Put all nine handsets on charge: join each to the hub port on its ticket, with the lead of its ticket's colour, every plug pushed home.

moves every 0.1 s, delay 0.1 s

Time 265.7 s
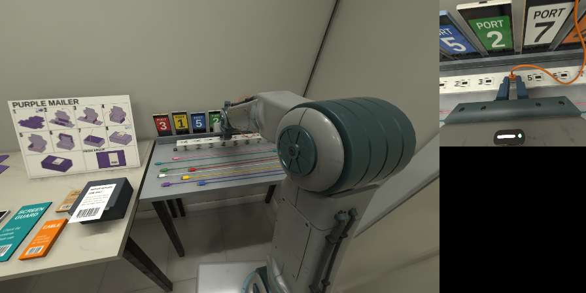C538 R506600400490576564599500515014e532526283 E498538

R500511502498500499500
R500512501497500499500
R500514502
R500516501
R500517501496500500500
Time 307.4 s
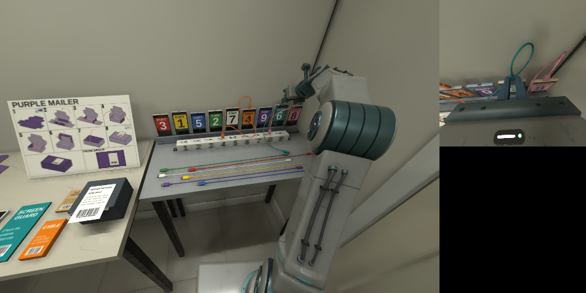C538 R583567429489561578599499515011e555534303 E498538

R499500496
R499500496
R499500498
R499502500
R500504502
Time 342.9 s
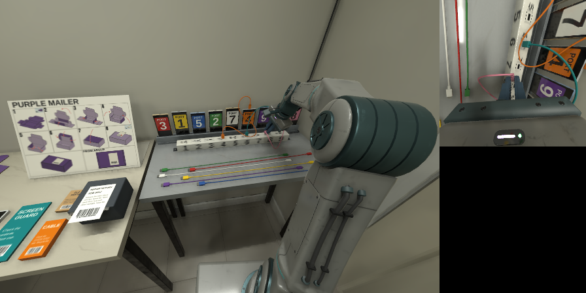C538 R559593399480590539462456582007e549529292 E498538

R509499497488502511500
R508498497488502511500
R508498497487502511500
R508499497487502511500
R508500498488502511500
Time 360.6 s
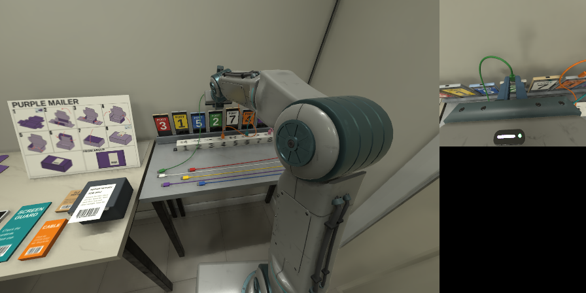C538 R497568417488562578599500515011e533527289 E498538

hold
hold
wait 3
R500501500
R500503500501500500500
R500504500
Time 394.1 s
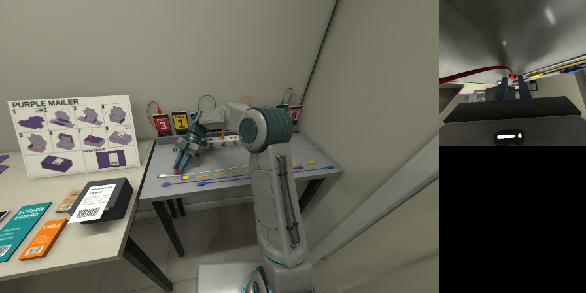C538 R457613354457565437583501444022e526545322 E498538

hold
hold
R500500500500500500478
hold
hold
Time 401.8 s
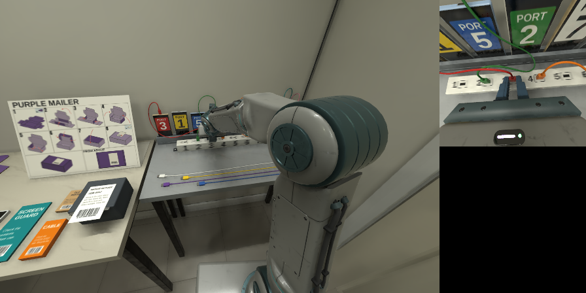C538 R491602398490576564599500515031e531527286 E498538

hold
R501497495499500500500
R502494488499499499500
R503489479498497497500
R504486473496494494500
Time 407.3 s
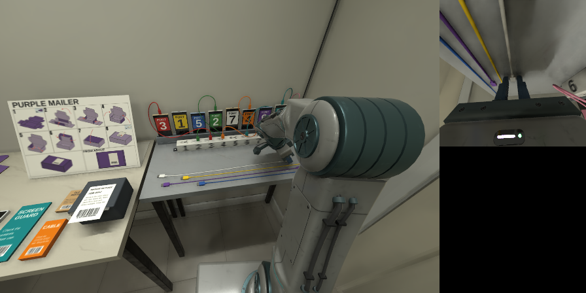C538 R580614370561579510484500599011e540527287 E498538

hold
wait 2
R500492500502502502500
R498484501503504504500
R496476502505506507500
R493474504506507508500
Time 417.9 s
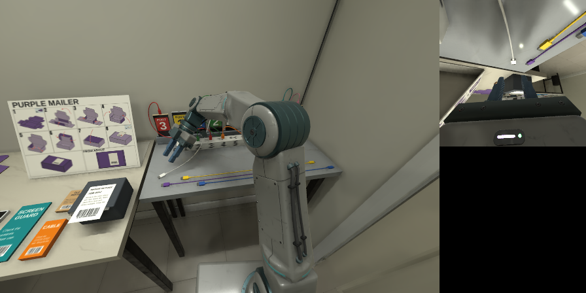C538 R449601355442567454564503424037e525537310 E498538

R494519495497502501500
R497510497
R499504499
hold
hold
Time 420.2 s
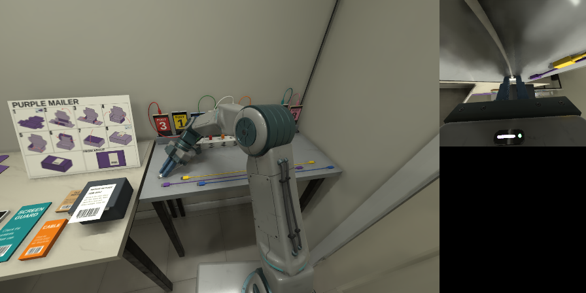C538 R443613349443565450566501425014e523539313 E498538

R510478503508496497500
R516478505510494496500
R525477507513493496500
R532479510515492495500
R538482512516492494500
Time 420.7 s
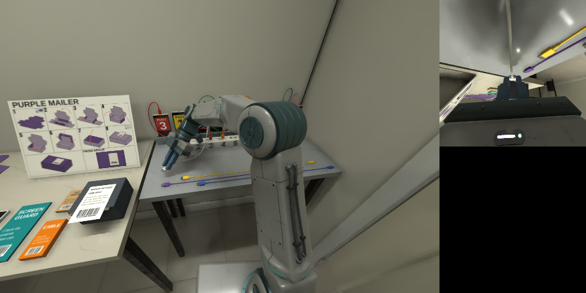C538 R452603352451576458573509432014e525534304 E498538

R541485513517492494500
R544487513517492494500
R545489514517491494500
R546492515516491493500
R547493515516492493500
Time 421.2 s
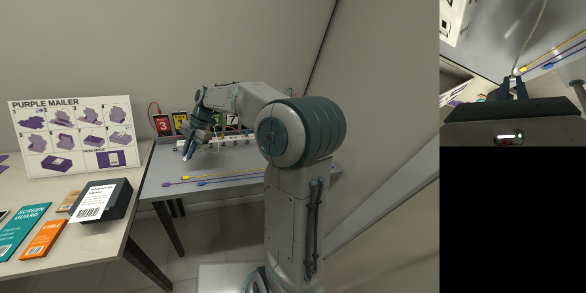C538 R473596358464590476583519448014e530529293 E498538

R548494515516492494500
R549495515517492494500
R551496516517492494500
R551496516517491493500
R551497516516491493500
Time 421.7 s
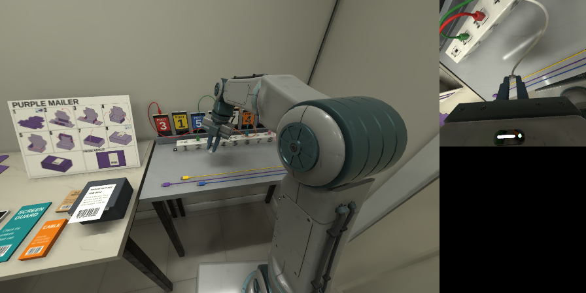C538 R498593366476597499591522466014e534525282 E498538

R550498516516492493500
R550498517517492494500
R550498517517492494500
R550498517516492494500
R549498518516492494500
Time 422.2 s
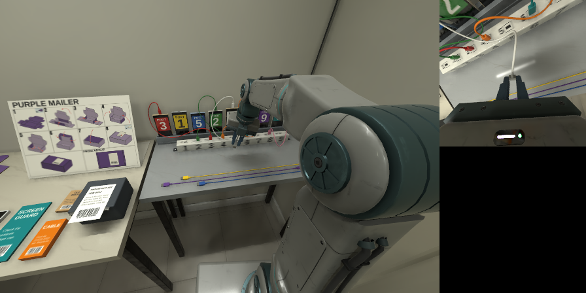C538 R526592375486595527598518488014e536524273 E498538

R548499518517492494500
R547500519517492494500
R545500520517492494500
R541503523516492494500
R531507528516493494500
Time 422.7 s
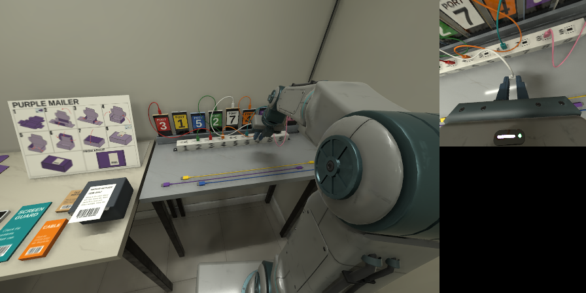C538 R549592385490585551599508506014e538524271 E498538

R519512534514493495500
R506513536511495496500
R498511535507497498500
R494506529
R495503522
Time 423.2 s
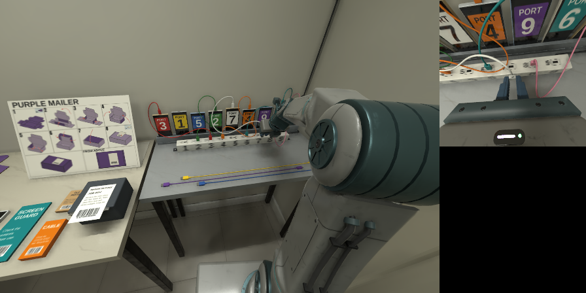C538 R554597400490577563599500515014e541526283 E498538

R497501512501500500500
hold
hold
hold
hold
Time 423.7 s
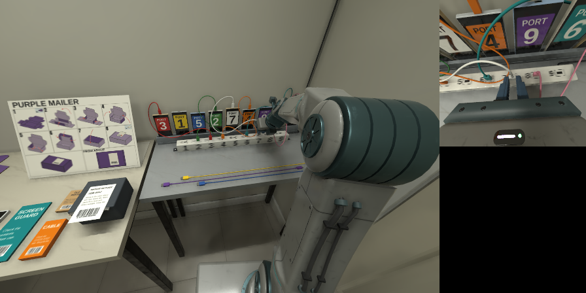C538 R553597405490576564599500515014e541526286 E498538

hold
R499502502
R498503504500499499500
R498503504
R499502504
R499503504
R499504503
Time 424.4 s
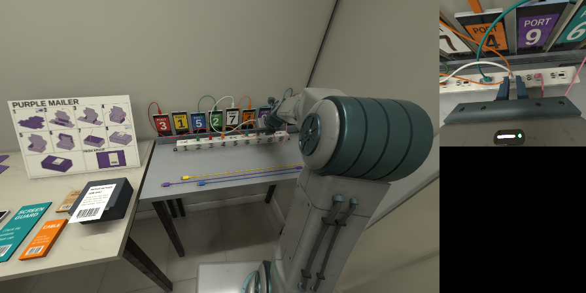C538 R552599407490576564599499515014e541527288 E498538

R499505501
R500506500
R500507501
R500507501499500500500
R500508501498500500500
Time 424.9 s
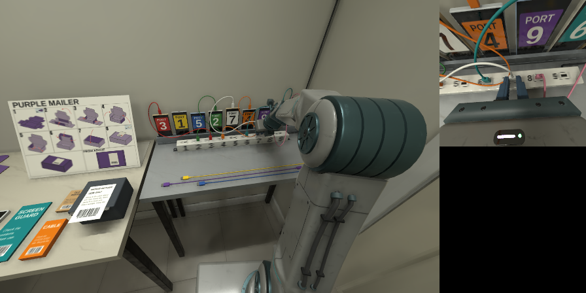C538 R552601407491576564599499515014e542527289 E498538

R500510502
R499512502498500500500
R499513502
R499513503498500500500
R500514502
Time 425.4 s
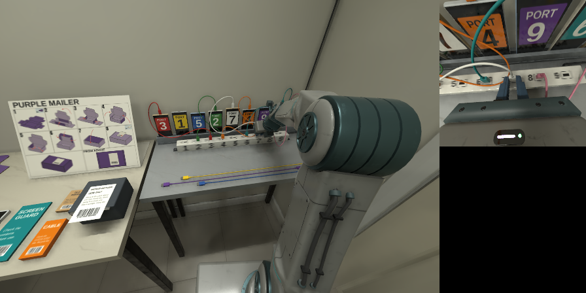C538 R552602408491576564599499515014e542527290 E498538

R500516503497500500500
R500501502500500500500
R500501501
hold
hold
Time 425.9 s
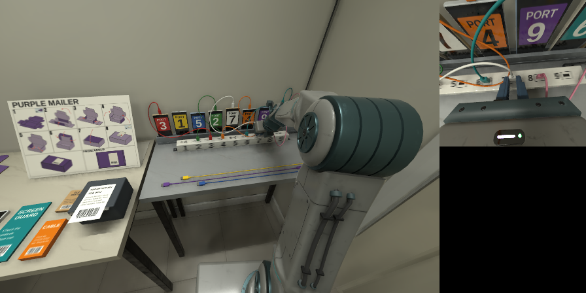C538 R552602407491576564599499515014e542527289 E498538

hold
hold
R500501500
R500500499
hold
hold
R500500499499500500517
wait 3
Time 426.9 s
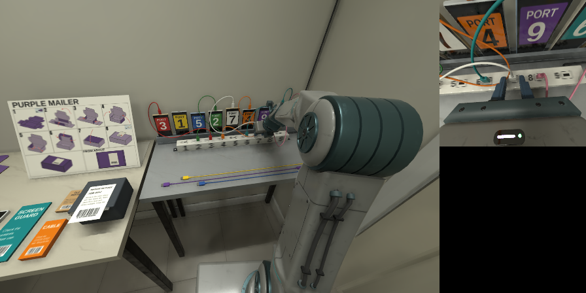C538 R552602407491576564599499515031e542527289 E498538

R501498496
R502495489500499499500
R504490480498497497500
R505485473496494495500
R506482471494491492500
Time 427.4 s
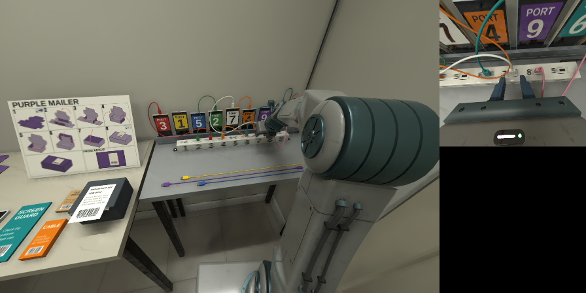C538 R553599400491578562598496519031e541526283 E498538

R505482471492489490500
R505484474491488489500
R507485477491488488500
R510488480491487488500
R511491483491487488500
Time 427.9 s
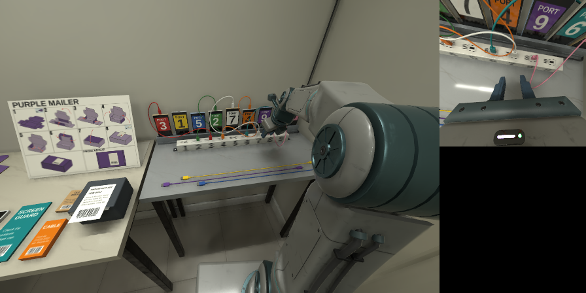C538 R556591387496587548590482541031e539524275 E498538

R513493484491487488503
R514494486491488488500
R516496487491488488500
R518497488491487488500
R518498487491487488500
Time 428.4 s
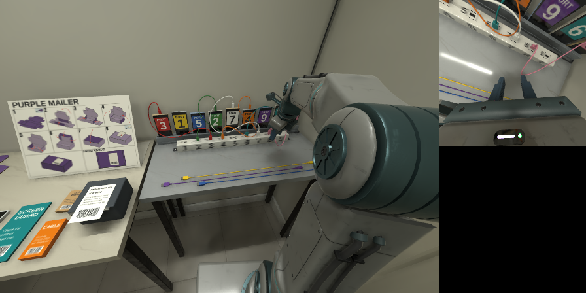C538 R565588379507594533571473565034e540524275 E498538

R519498488491487488500
R519499489491488488500
R520500490491488488500
R520500490491487488500
R520501490491487488500
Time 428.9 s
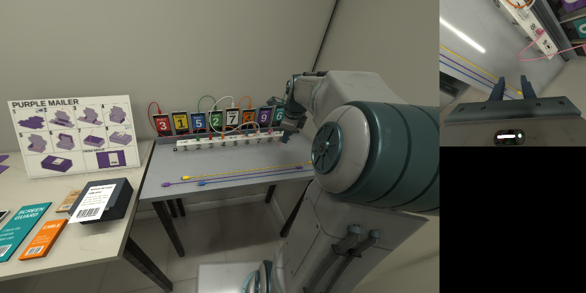C538 R573588374519596522551471581034e540525277 E498538

R520501490492487488500
R520502491492488488500
R520502491491488488500
R520503491491487488500
R519504491491487488500
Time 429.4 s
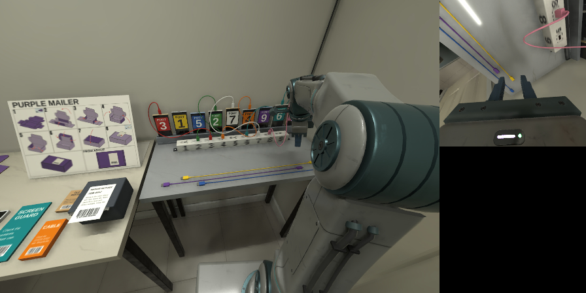C538 R584589369535593513526477594034e540525278 E498538

R519505491492487488500
R518507493492488488500
R517509493491488488500
R516514496491487488500
R514521498492487488500
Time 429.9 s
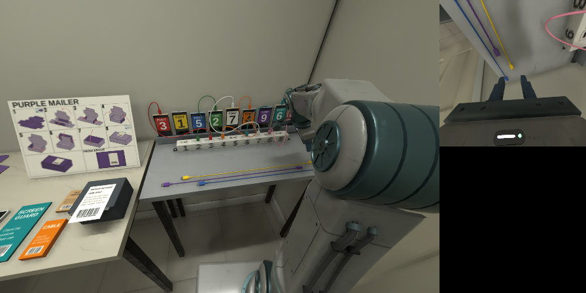C538 R593593365551586509500490599034e540525278 E498538

R512526499493489490500
R511530501494491492500
R511529502496494494500
R510523501498497496500
R507515500499499498500
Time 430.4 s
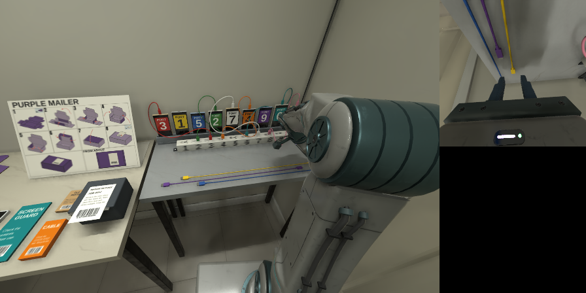C538 R598606366561579509486500599034e541526283 E498538

hold
hold
hold
hold
R504503502500499500485
R509505503501498500500
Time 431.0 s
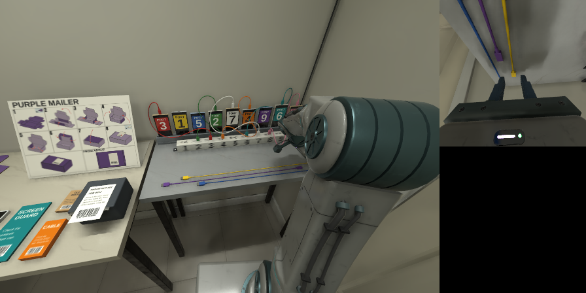C538 R600608366561579509485500599030e542526284 E498538

R512507503501498501500
R511507503501498501500
R508507503
R506507501
R503506500
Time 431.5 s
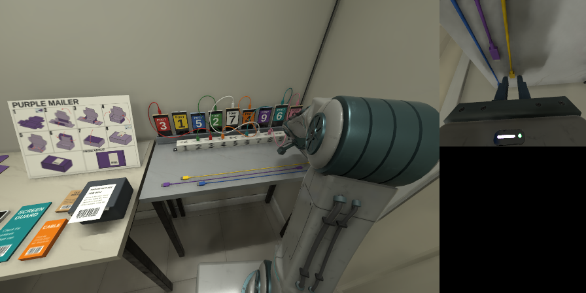C538 R604612367560579511483499598019e543527287 E498538

R501506500
R500504500
R500503500
hold
hold
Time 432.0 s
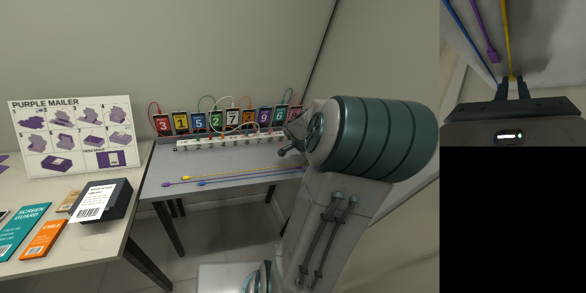C538 R605614367560579511483499598019e544527288 E498538

R500500500500500500481
hold
hold
hold
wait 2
R498491500501502502500
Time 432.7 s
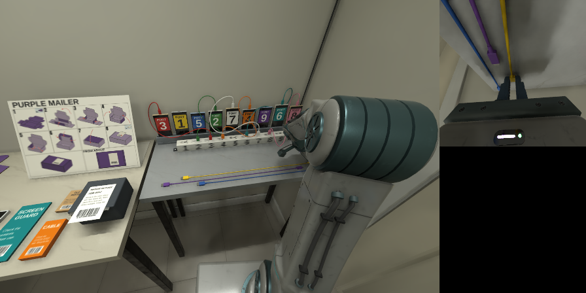C538 R605614367560579511483499598011e544527288 E498538

R495482501503504504500
R488474502505506507500
R481471503506507509500
R471467504507509511500
R463464505509511513500
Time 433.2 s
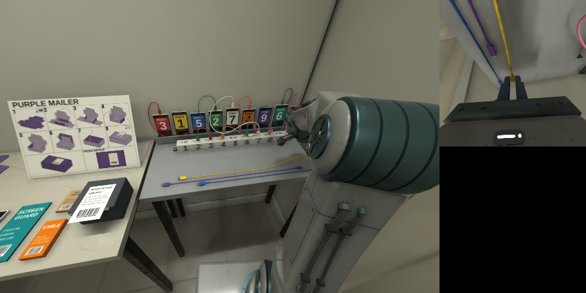C538 R597601368551585513494489599011e542525282 E498538

R457464507509512513500
R454466507509512514500
R451468508509512514500
R450469507509512514500
R449470507509511513500
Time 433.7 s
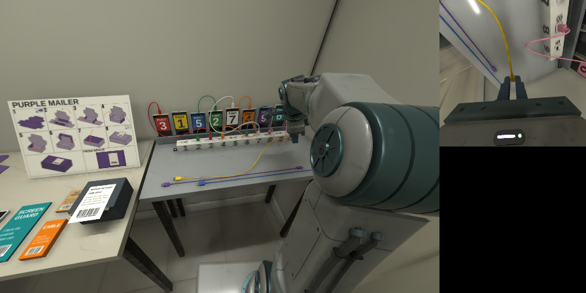C538 R574584372534592519519474595011e539524275 E498538

R448471508509511513500
R447472507509511513500
R447473508508511513500
R447474508508511513500
R447474508509511513500
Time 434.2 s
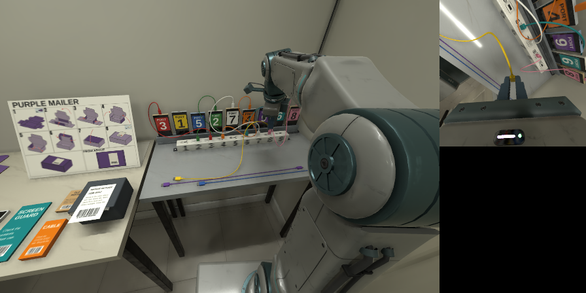C538 R547570376517594528543467584011e537524273 E498538

R446475508509510512500
R446474508509510512500
R445475508509510513500
R446476508509511513500
R445477508509511513500
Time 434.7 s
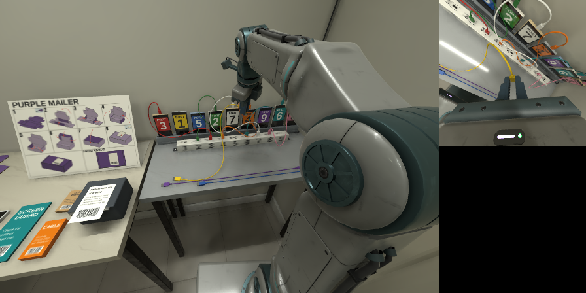C538 R520557380504591541565466568011e535524273 E498538

R445477509508510513500
R445477509509510513500
R445478510509511513500
R444480510509511513500
R444481511509511513500
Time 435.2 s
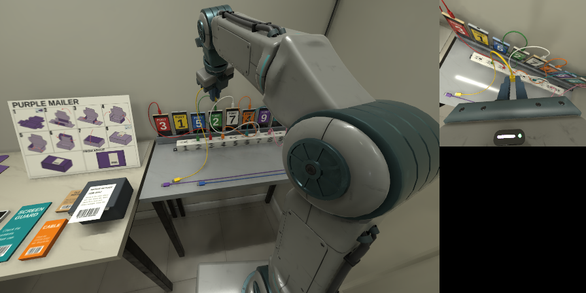C538 R492546385494583555583474549011e531525278 E498538

R444483511510511513500
R444485512510512514500
R446491514510512514500
R449498515510511514500
R459514518509510512500
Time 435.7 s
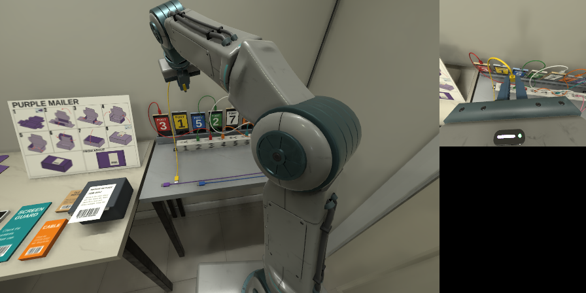C538 R464540392488571570595488528011e523528287 E498538

R471529521507509510500
R484542524505507508500
R492545525504504506500
R496541524503502504500
R497534524502502502500
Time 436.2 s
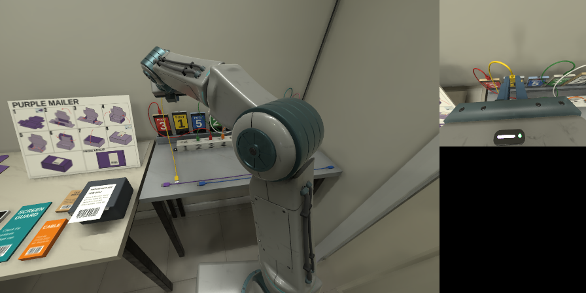C538 R455558404488562577599499517011e519530293 E498538

R498525520
R499517516
R500508508
R499503503500500501500
hold
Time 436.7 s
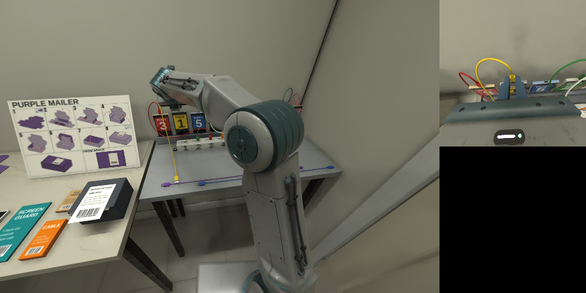C538 R454566410488561578599500515011e517532297 E498538

hold
hold
R501501500
R501502500
R501503501
R501504501501501499500
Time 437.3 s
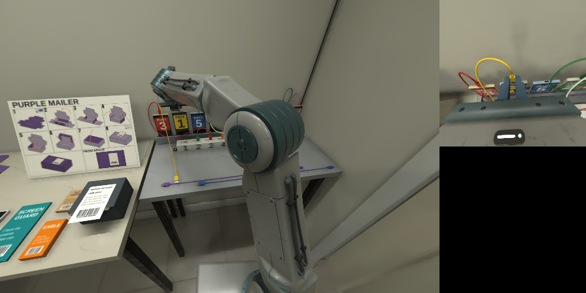C538 R454567411488561578599500515011e517532297 E498538

R501505500
R500506500500500500500
R500506500
R500508500499500500500
R500509501
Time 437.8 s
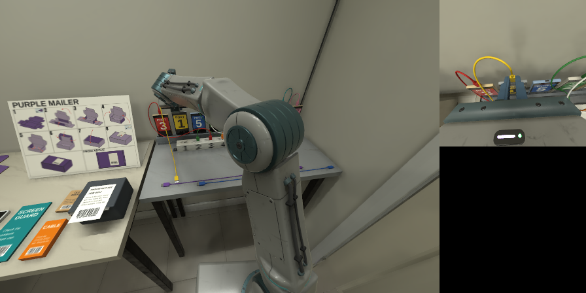C538 R454569411488560579599500515011e517532297 E498538

R500511501
R500513502497500499500
R500515502e501503509
R500516503496500499500
R500515503
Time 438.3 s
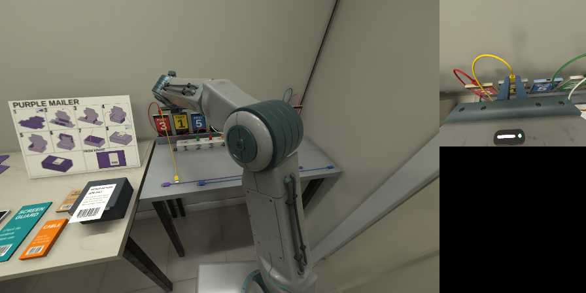C538 R454570411488560579599500515011e517533299 E498538

R500517503
R500502501499500500500
R500502501497500499500
hold
hold
